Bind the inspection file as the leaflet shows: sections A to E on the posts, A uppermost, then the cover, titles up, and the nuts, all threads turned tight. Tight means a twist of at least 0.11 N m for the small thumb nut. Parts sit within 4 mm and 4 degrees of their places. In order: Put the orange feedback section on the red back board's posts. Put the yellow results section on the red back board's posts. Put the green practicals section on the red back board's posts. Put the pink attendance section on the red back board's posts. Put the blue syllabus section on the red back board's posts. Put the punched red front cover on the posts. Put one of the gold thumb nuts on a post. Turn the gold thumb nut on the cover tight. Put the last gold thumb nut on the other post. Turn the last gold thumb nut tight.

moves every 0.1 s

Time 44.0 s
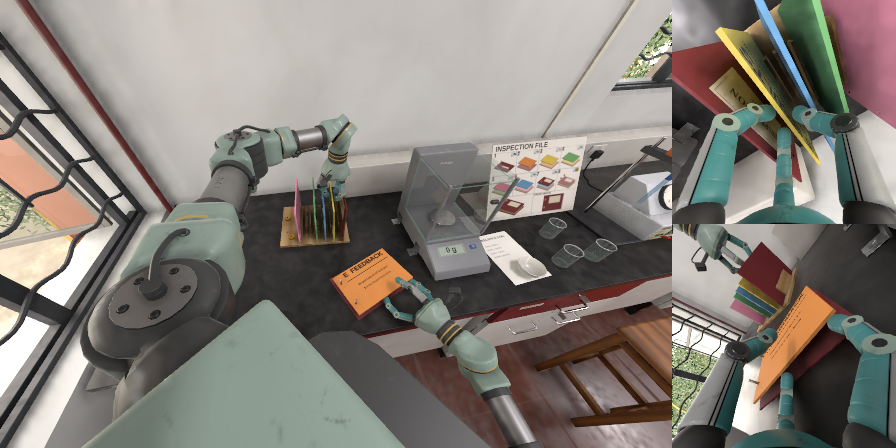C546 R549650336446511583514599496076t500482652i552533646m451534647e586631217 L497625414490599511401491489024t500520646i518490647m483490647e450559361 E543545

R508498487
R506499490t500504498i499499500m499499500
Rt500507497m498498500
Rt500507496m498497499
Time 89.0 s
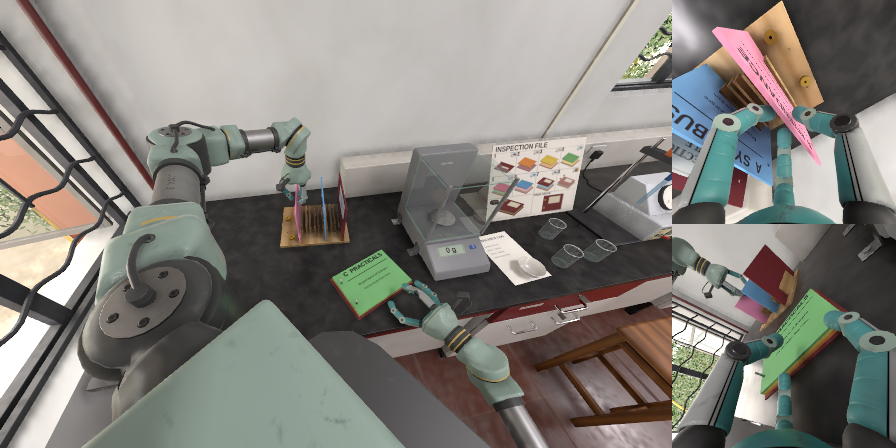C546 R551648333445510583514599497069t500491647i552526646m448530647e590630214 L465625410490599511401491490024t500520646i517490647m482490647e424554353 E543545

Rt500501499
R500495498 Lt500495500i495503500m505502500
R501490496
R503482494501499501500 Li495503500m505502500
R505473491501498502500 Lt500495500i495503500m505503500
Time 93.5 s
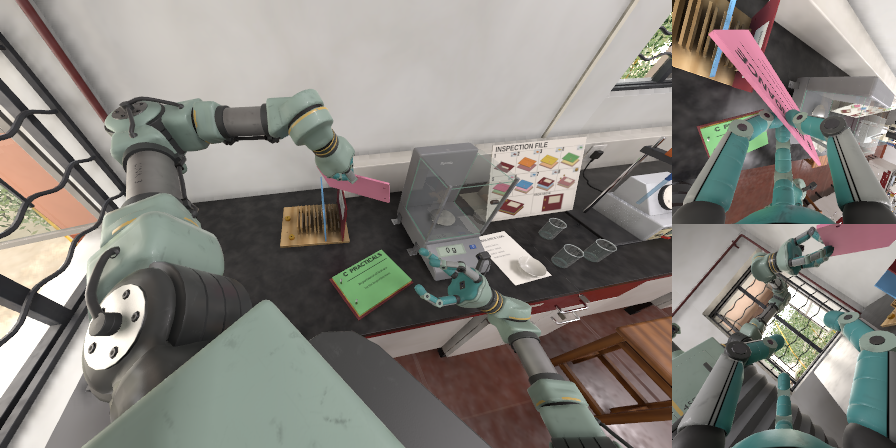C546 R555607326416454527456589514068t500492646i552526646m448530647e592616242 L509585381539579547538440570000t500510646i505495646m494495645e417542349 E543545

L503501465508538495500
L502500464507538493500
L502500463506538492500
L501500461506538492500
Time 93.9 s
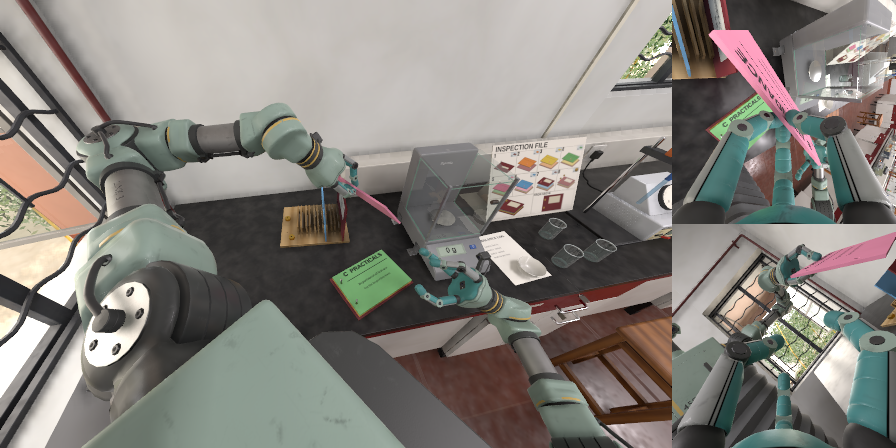C546 R555607326416454527456589514068t500492646i552526646m448530647e593616242 L510586369561573531559432544000t500510646i504495646m494495645e406549342 E543545

L501499459505538491500
L501500456504538491500
L501500452502538490500
L501500449501538490500
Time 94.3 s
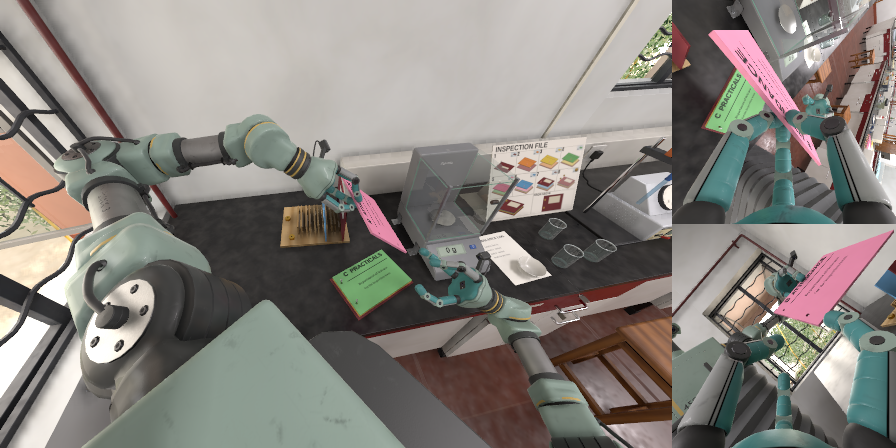C546 R555607326416454527456589514068t500492646i552526646m448530647e593616243 L511586354576565504564424514000t500510646i504495646m494495645e399553335 E543545

L502499445500537490500
L502499441500537490500
L502499444499533491500
L502498452498527493500
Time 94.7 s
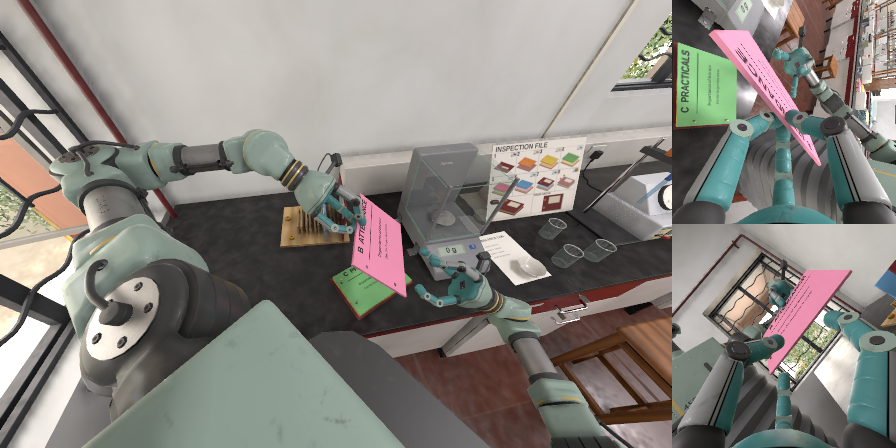C546 R555607326416454527456589514068t500492646i552526646m448530647e593616243 L512586336578557474556418489000t500510646i504495646m494495645e398554334 E543545

L501498466498518495500
L501498480499510497500
L500499491
hold
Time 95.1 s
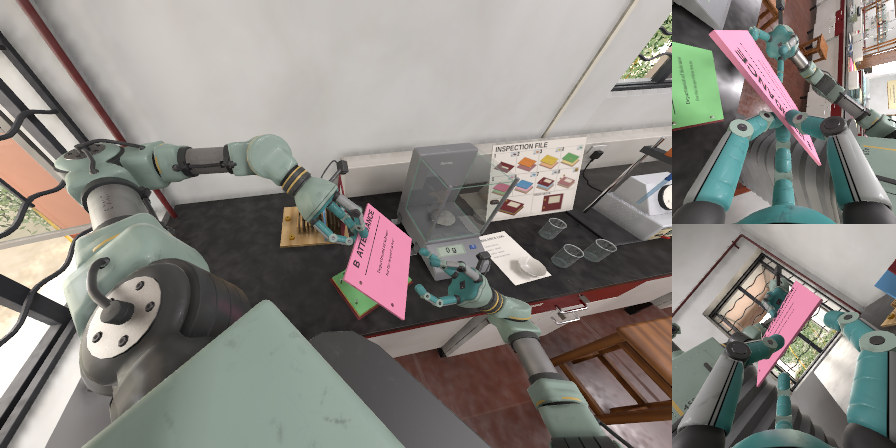C546 R555607326416454527456589514068t500492646i552526646m448530647e592616243 L512586329576554464552416483000t500510646i504495646m494495645e399554335 E543545

hold
hold
R494495500
R488492501500499501500 L500498498
R478487504
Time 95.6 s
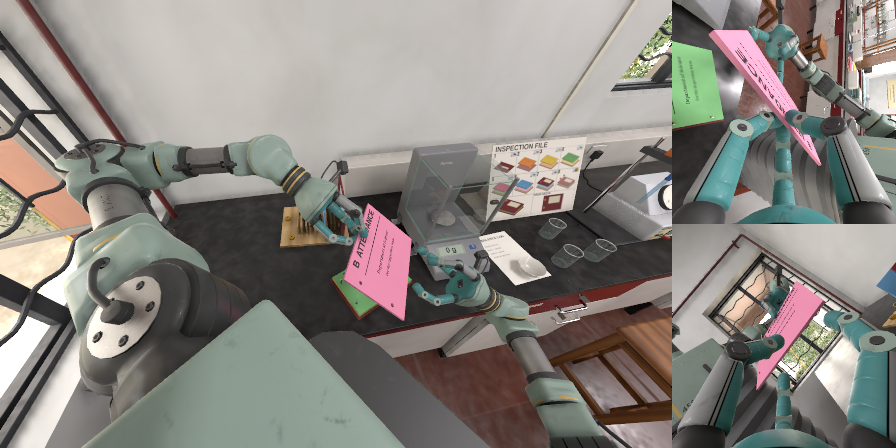C546 R553606326416453526455588514068t500492646i552526646m448530647e592616243 L512586329576554463552416484000t500510646i504495646m494495645e399554335 E543545

R472484506
R470482507
R471483506
R477485505
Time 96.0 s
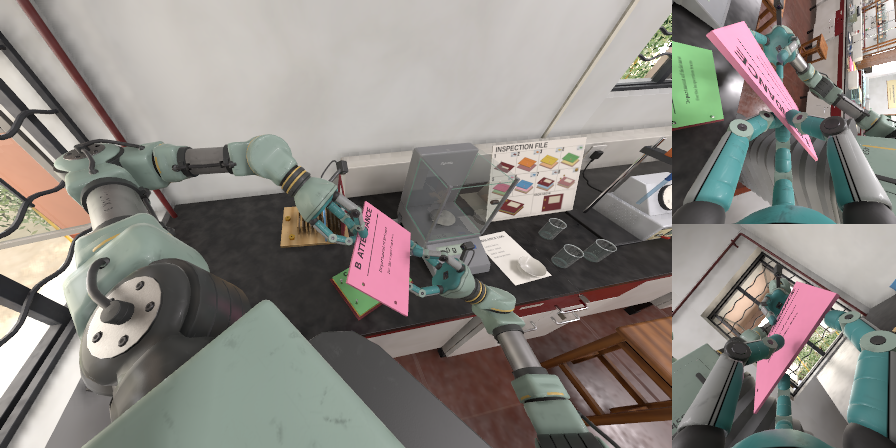C546 R544601329416453526455588514069t500492646i553527646m448530647e589618243 L512586329576554464552416484000t500510646i504495646m494495645e399554335 E543545

R483489503
R491493501
hold
hold
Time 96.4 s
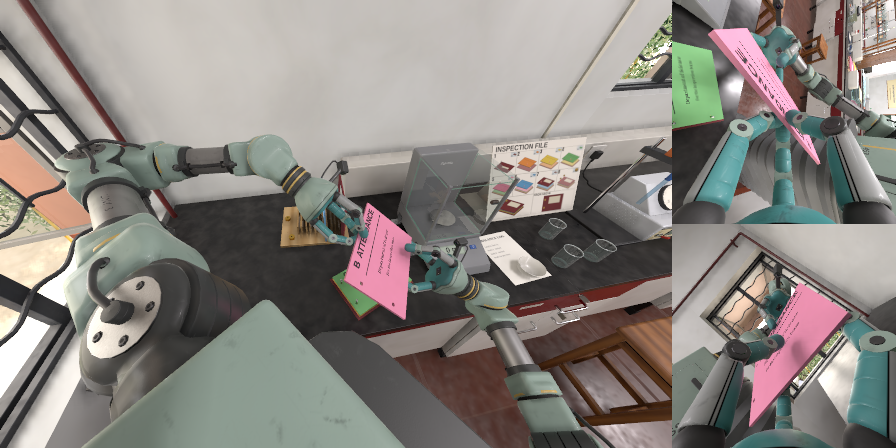C546 R540599330416453526455588513068t500492646i553526646m448530647e587619244 L512586329576554463552416484000t500510646i504495646m494495645e399554335 E543545

hold
Rt500511494i492495500m508495500
Rt500524483i485494500m515491500
Rt500523482i485495500m515491500
Rt500521480i486496500m513493500
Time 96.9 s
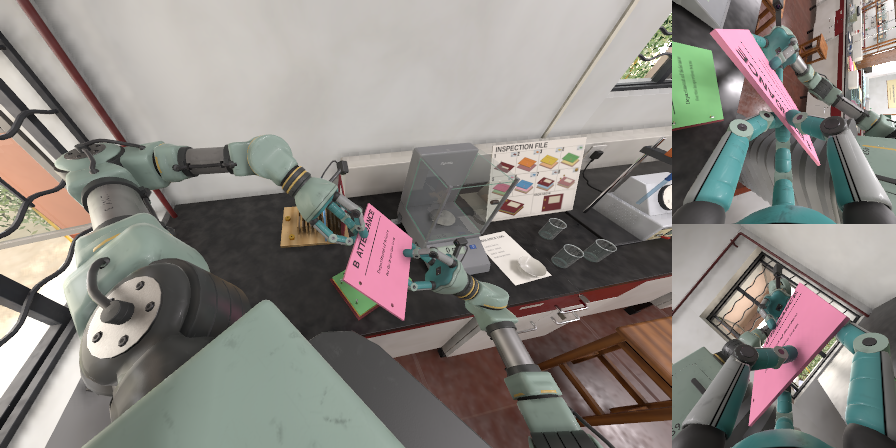C546 R540599330416453526455588514055t500510635i541525647m459525647e587619244 L512586329576554463552416484000t500510646i504495646m494495645e399554335 E543545

Rt500518478i486495499m513491499
Rt500517478i487493499
Rt500517477i491491499m509489498
Rt500516478i494490499m507489498
Rt500516483i496489500m506489499
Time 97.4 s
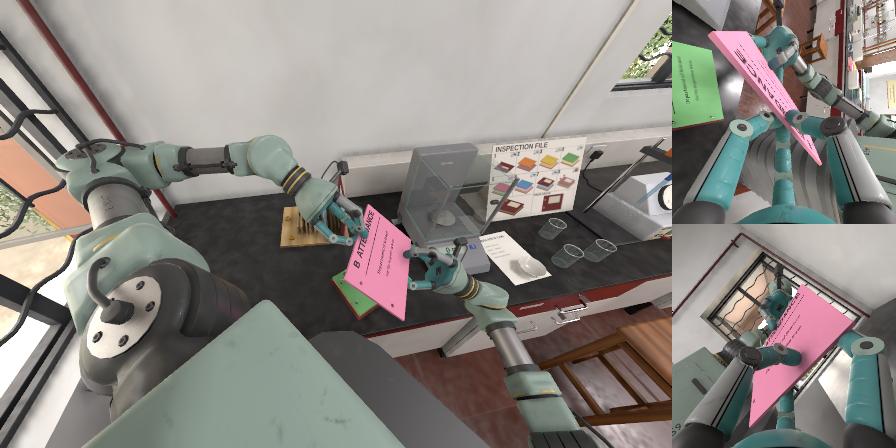C546 R540599330416452526454588514055t500513630i537529647m462528647e587619244 L512586329576554463552416484000t500510646i504495646m494495645e399554335 E543545

Rt500515483i497489500m505488499
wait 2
L500498498500500500500t500488494i486510490m514509491
Lt500501500i499500500m501500500
Lt500502500i501499500m499499500
Lt500503500i502499500m498499500
Lt500503499i503499499m497499499
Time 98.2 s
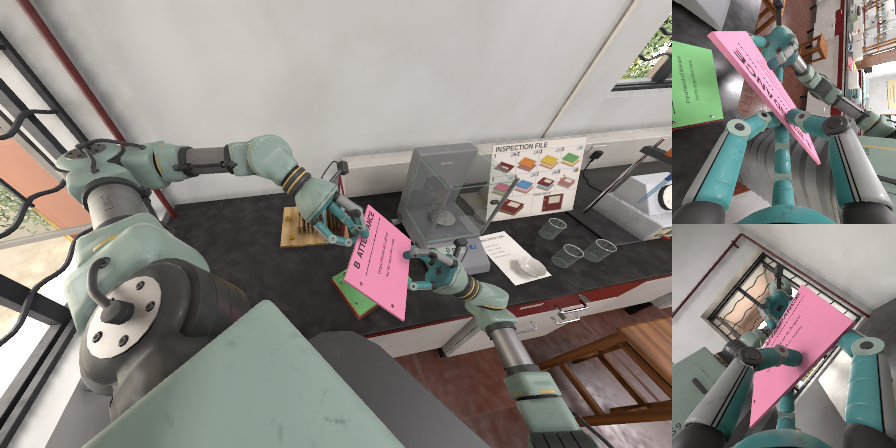C546 R540599330416452526454588514057t500514630i537530647m462529647e587619244 L512586329576554463552416484007t500513646i507492647m492493646e399554335 E543545

Lt500507500i509497499m492497500
Li512497499m490497500
Li513497500m489497501
Li510499500m491499500
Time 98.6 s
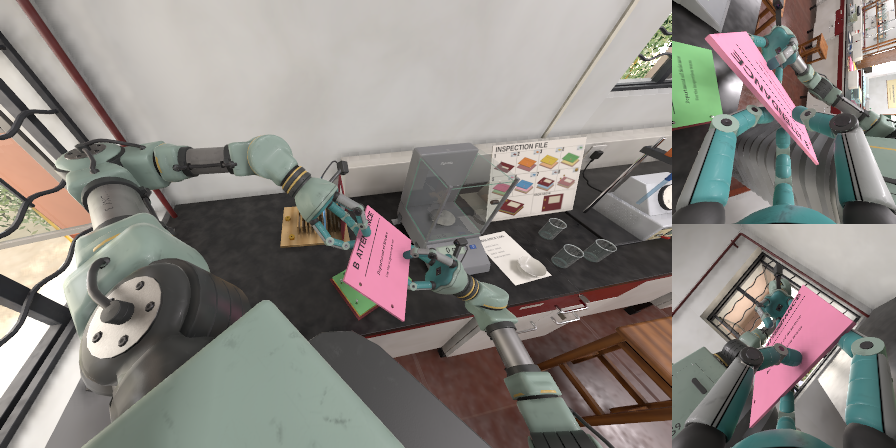C546 R540599330416453526455588514056t500514630i537529647m462529647e587619244 L512586329576554463552416484025t500519646i518488646m483489646e399554335 E543545

Lt500501500i507500500m494500500
Li504501500m496500500
Li502501501m498501501
L499498499i500502501m500501501
R502500498 L498497499i499502501m502501501
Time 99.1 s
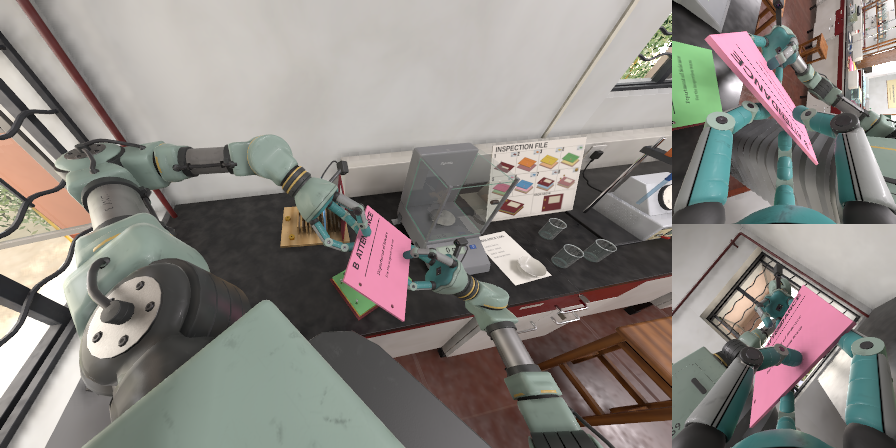C546 R540599330416453526455588514057t500514630i537530647m462529647e587619244 L512586329576554463552416484030t500520646i522488647m478489647e399554335 E543545

R505502497 L494494501i498502500m504501500
R510506495 L489490503i497502500m504501500
R512511495500501499500 L484490506500500502500i496503500m504502500
R513516497499504497500 L482495508501499507500i496503500m502501500
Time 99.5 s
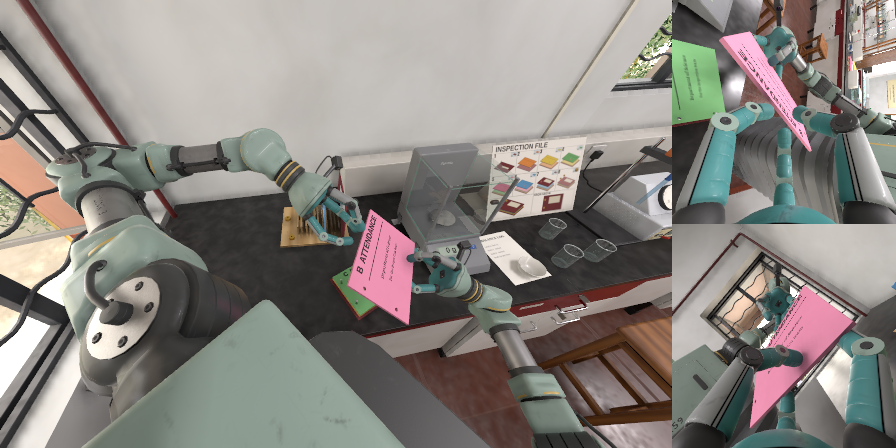C546 R543602329416453526455588514058t500515630i537530647m462529647e588619244 L508583331575555463553416484025t500520646i519490647m482490647e397555333 E543545

R510522501497509494500 L482506509501498514500i497501500
R507529507494515491500 L485520509502497522500
R504534512493519488500 L489532509503496529500i499499499
R504537515492521486500 L494539508504495533500i500499500
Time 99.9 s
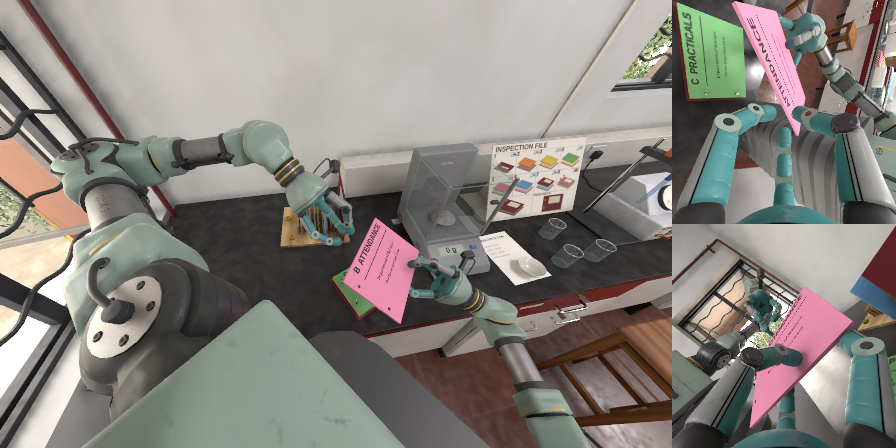C546 R546612333417464543467593515057t500514630i537530647m462529647e589621239 L503591335561572467572432484023t500520646i517491647m483490647e399554335 E543545

R504538517492522485500 L500543508506493534500
R504539519491522484500 L506546506507492534500
R506538520491522484500 L512549504508492534500e563485543
R507537522490521483500 L518551502509492534500
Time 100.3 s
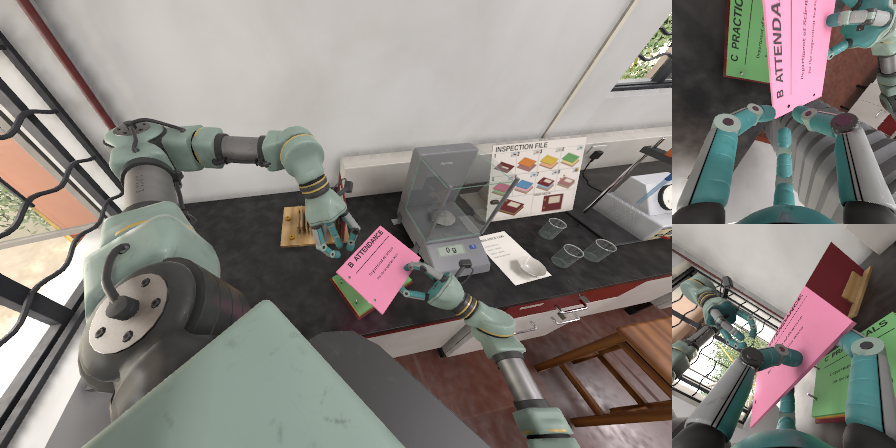C546 R547626340425484565489599511057t500515630i537530647m462529647e588625232 L504607337531592476593466488024t500520646i517490647m483490647e413549347 E543545

R509537522490521483500 L523553501510491533500
R510535523490520483500 L528553500511491532500
R510530521492518485500 L529548498510492528500
R508523516494514488500 L525538497509494521500
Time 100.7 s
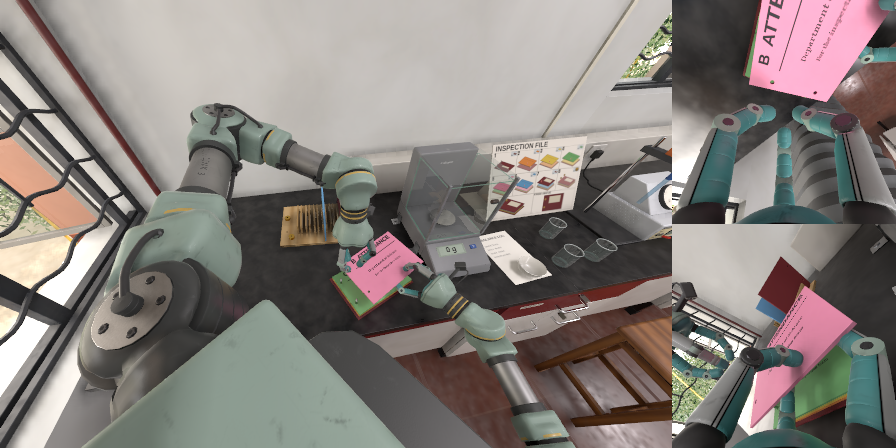C546 R551638348440505580508600501058t500515630i537530647m462530647e588626231 L512625338498599487600501495024t500520646i517490647m483490647e443546360 E543545

R505514510496509492500 L517525497507496514500
R502506504 L508513497
hold
hold
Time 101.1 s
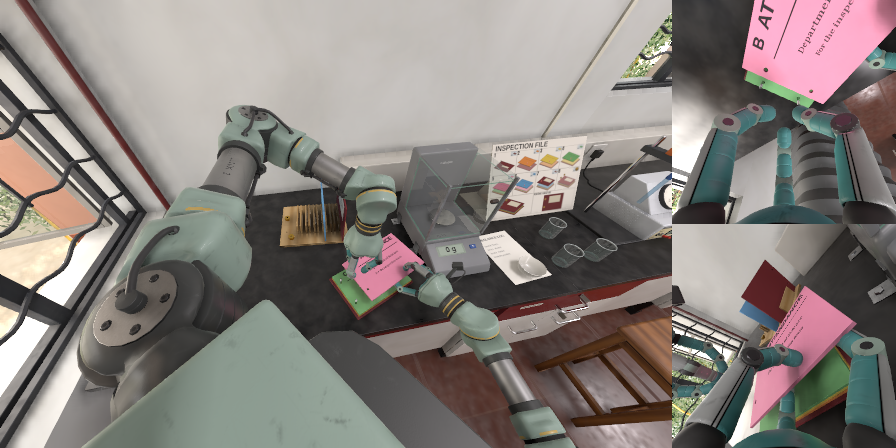C546 R551641351445510583514599497057t500515630i537530647m462530647e588625231 L514630338489599492599510498024t500520646i517490647m483490647e457548362 E543545

hold
hold
hold
hold
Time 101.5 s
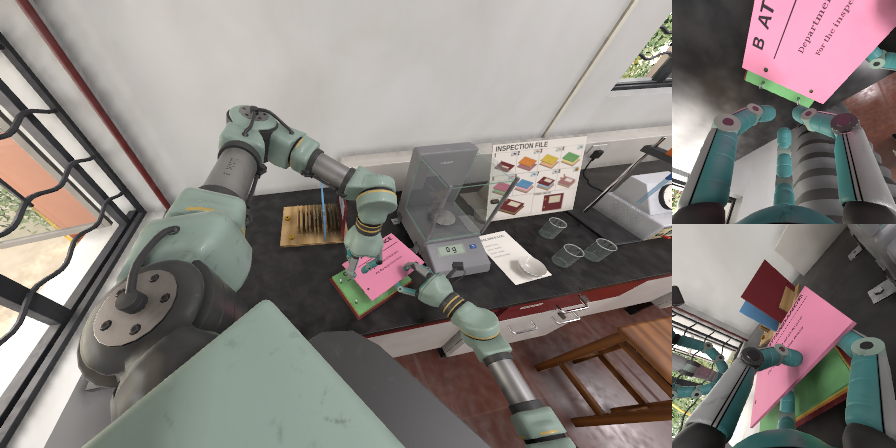C546 R552641351445510583514599497057t500515630i537530647m462530647e589625232 L515630338490599492599510498024t500520646i517490647m483490647e457548362 E543545

hold
hold
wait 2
R497499497
R494500494
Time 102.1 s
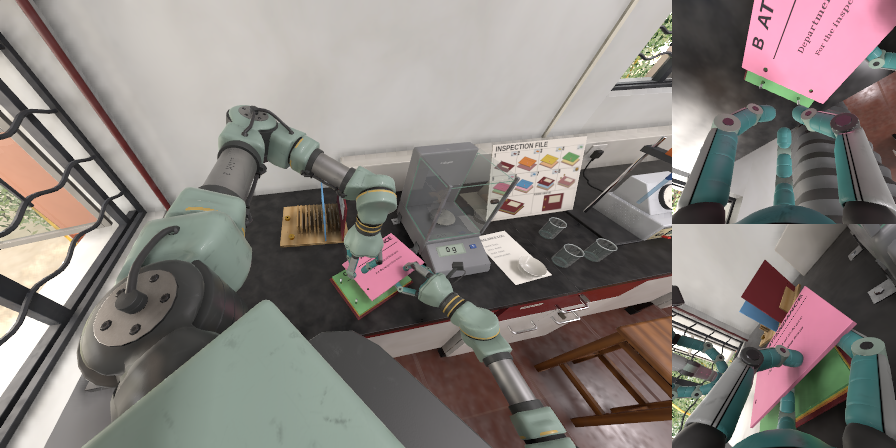C546 R551641350445510583514599497058t500515630i537530647m462530647e589625232 L515630338490599492599510498024t500520646i517490647m483490647e457548362 E543545

R489500491
R485501488500501500500
R482500486
R483501486
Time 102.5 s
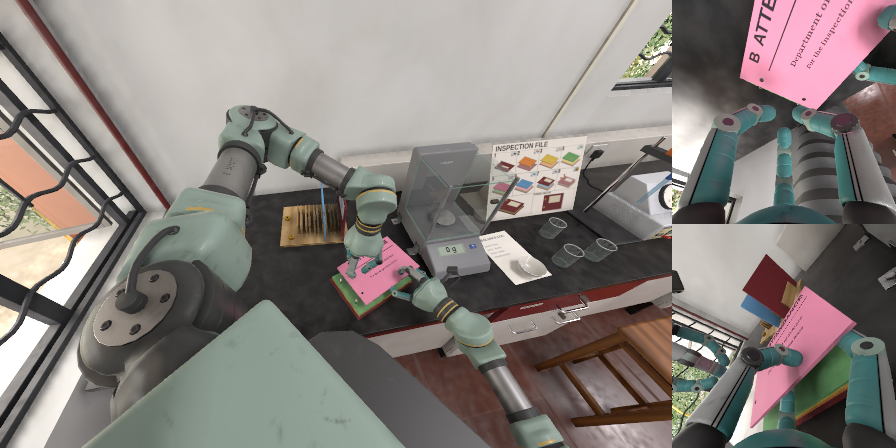C546 R547642347446510584514599497057t500515630i537530647m462530647e588626229 L515630338490599492599510498024t500520646i517490647m483490647e457548362 E543545

R486500488
R489500490
R493500494
R496501496500500500500
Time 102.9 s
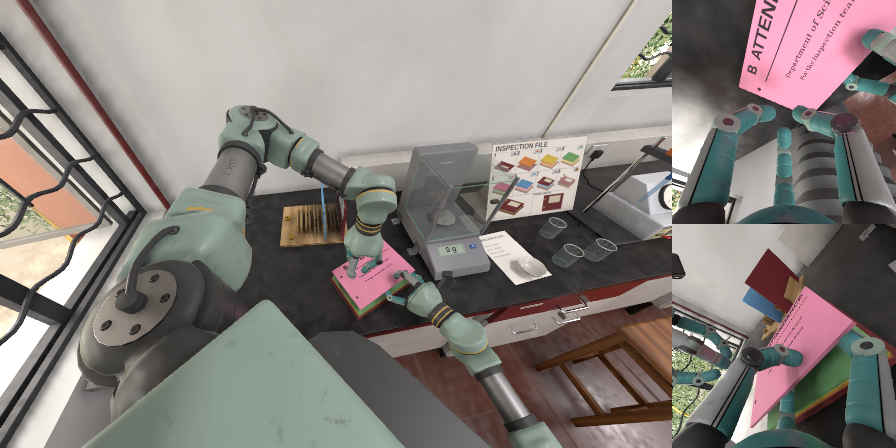C546 R543643345446510584514599497057t500515630i537530647m462530647e588627226 L515630338490599492599510498024t500520646i517490647m483490647e457548362 E543545

R499501498
R500502498
R500503498
R500503498
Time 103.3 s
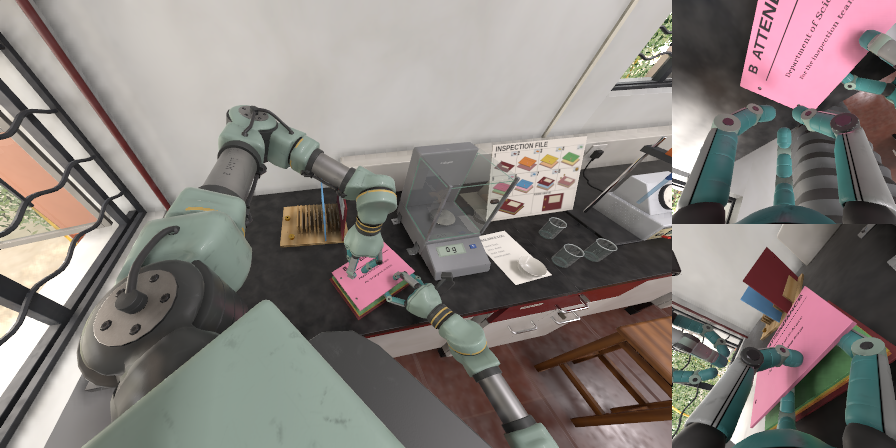C546 R543644344446510584514599497058t500515630i537530647m462530647e587628226 L515630338490599492599510498024t500520646i517490647m483490647e457548362 E543545

R499502499
R500501499
hold
hold
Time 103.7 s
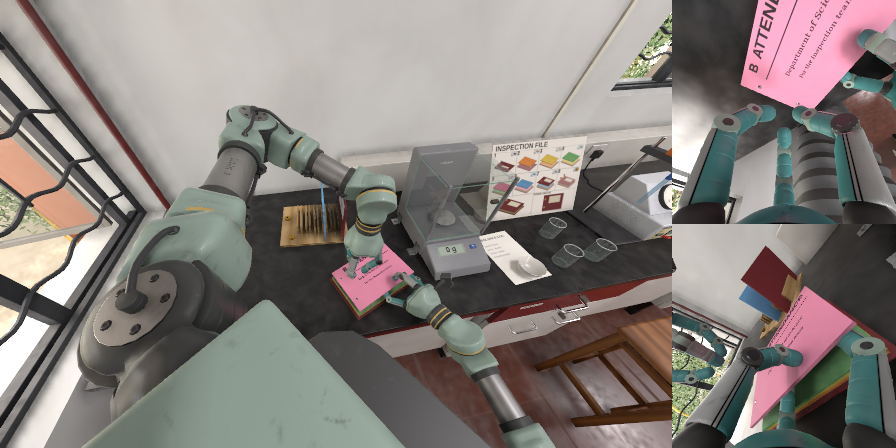C546 R543645345446510584514599497057t500515630i537530647m462530647e586629226 L515630338490599492599510498024t500520646i517490647m483490647e457548362 E543545

R500499498
hold
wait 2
L500496503501495501500
R500499498 L499493508502488501500
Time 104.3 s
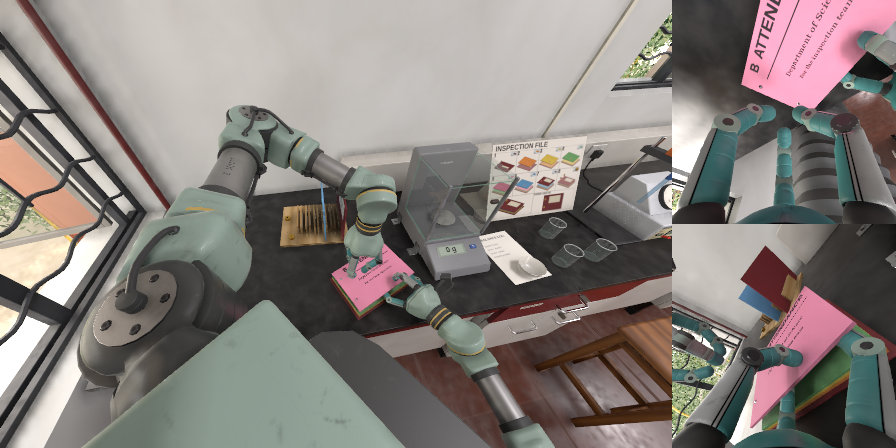C546 R543645345446510584514599497058t500515630i537530647m462530647e586629226 L515629339489599492599511500024t500520646i517490647m483490647e457548362 E543545

R500500498 L499488516503479501500
R500501498 L498485522505471502500
L498484527506466502500
L497483528506463502500
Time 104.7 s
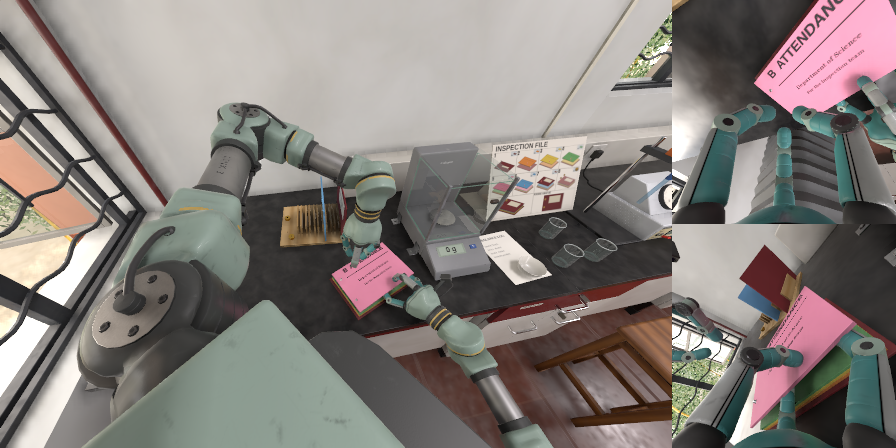C546 R543646344446510584514599497058t500515630i537530647m462530647e586629226 L514625346490599494594512532024t500520646i517490647m483490647e454547362 E543545

R500499498 L496483529506462502500
L496484529506462502500
L495485529507462502500
L495486529507462502500e494494499
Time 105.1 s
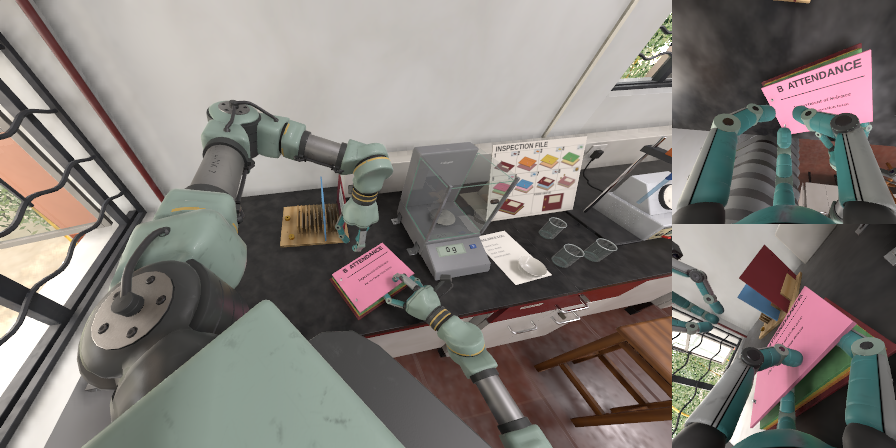C546 R543646344446510584514599497057t500515630i537530647m462530647e585629226 L513621357490599496571510570024t500520646i517490647m483490647e451545361 E543545

L494486529507462501500
L493487529507462501500
L492488528507462501500
L492489528507462501500
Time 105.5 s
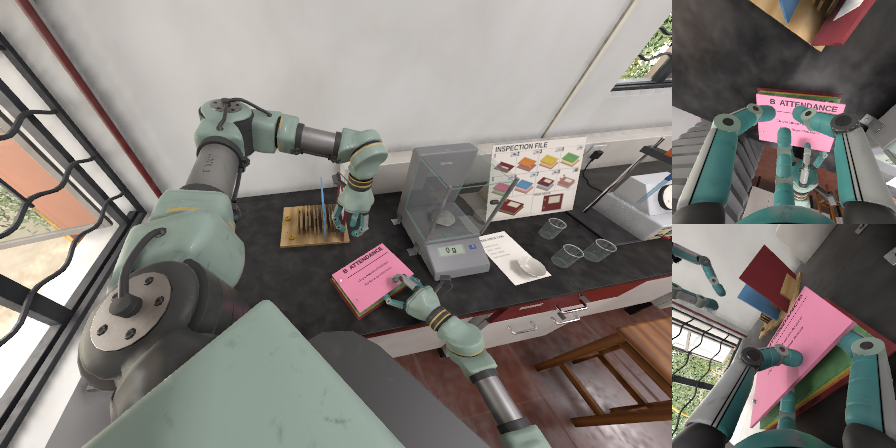C546 R543647344446510584514599497058t500515630i537530647m462530647e585630226 L510617367490599499535505594024t500520646i517490647m483490647e448544361 E543545

L491489528506462500500
L491490529506462500500
L491490529506462499500
L490492529507462500500
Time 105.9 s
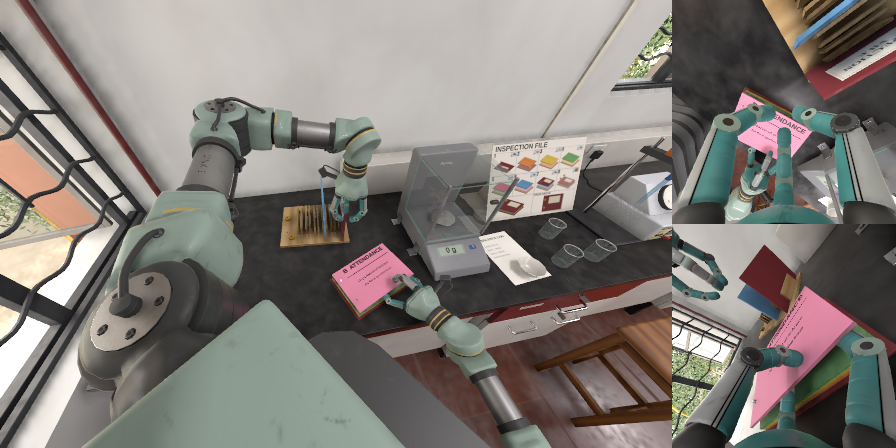C546 R543647344446510584514599497058t500515630i537530647m462530647e585630226 L507615377490599501491498600024t500520646i517490647m483490647e446545360 E543545

L489492528507462499500
L489493528507462499500
L488493528507462499500
L487494528506462499500
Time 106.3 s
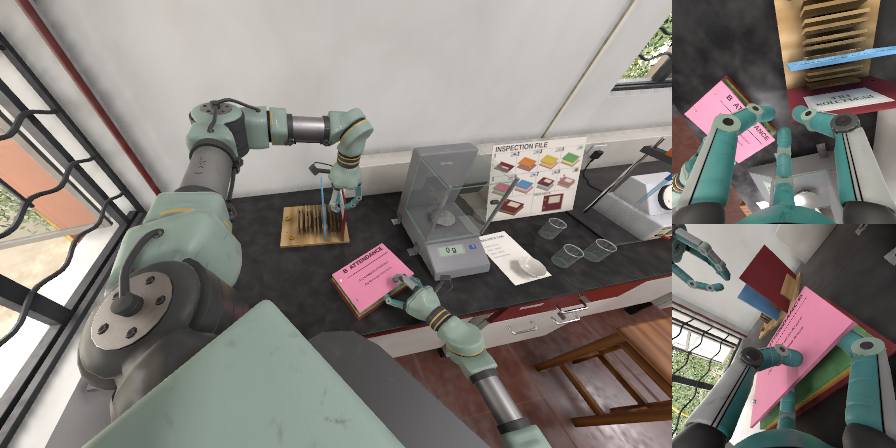C546 R543647344446510584514599497057t500515630i537530647m462530647e585630226 L503613387490599504450492586024t500520646i517490647m483490647e444545360 E543545

L487495528507462498500
L486496528507462498500
L486497528507462498500
L485498528507462497500e500502500
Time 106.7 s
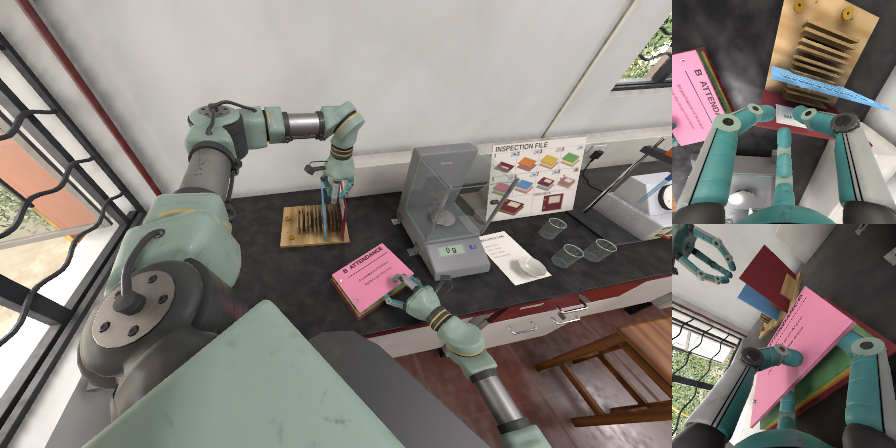C546 R543647344446510584514599497057t500515630i537530647m462530647e585630226 L499612397490599506418488556024t500520646i517490647m483490647e443547360 E543545

L485498528506462497500
L484499528506463497500
L484499527506463497500
L484500526507464497500
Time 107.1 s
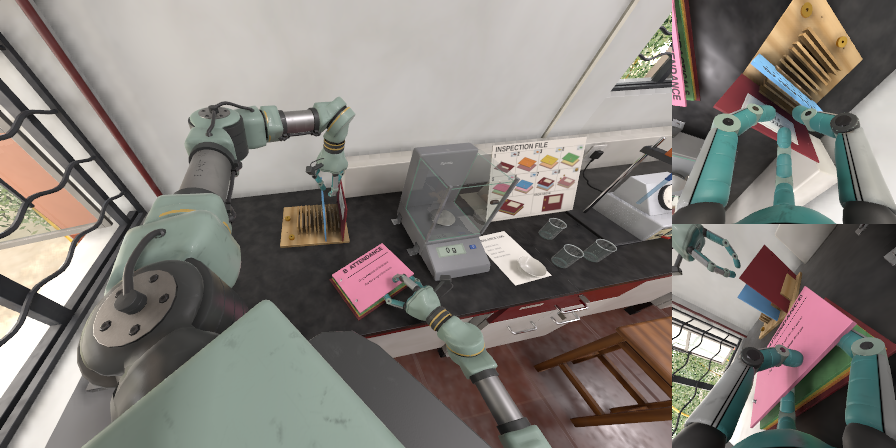C546 R543647344446510584514599497058t500515630i537530647m462530647e585630225 L494612406490599508402489516024t500520646i517490647m483490647e443547360 E543545

L486500521506470497500
L489500516505477498500
L493499508503487498500
hold
